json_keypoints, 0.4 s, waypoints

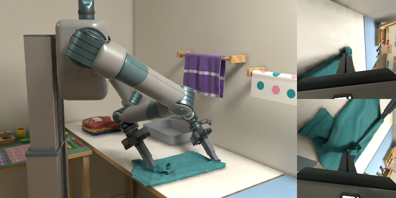R 321 61 39, 52 -28 -81, 72 -38 58, 2. L 632 139 28, 36 -65 -67, 33 -58 74, 2. Base. Camera 193 -1339 631, 8 98 -20, 100 -8 1
{"right": {"points": [259.6, 94.4, 136.4, 313.4, 65.4, 32.6, 329.4, 57.0, 45.6]}, "left": {"points": [587.9, 217.4, 108.0, 635.2, 133.0, 36.2, 627.9, 146.0, 19.5]}, "base": [0.0, 0.0, 0.000]}

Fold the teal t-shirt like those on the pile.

{"right": {"points": [259.2, 93.3, 135.9, 311.7, 64.9, 31.0, 330.0, 55.3, 45.8]}, "left": {"points": [588.5, 215.2, 107.8, 635.4, 131.5, 35.1, 628.9, 143.1, 20.2]}}
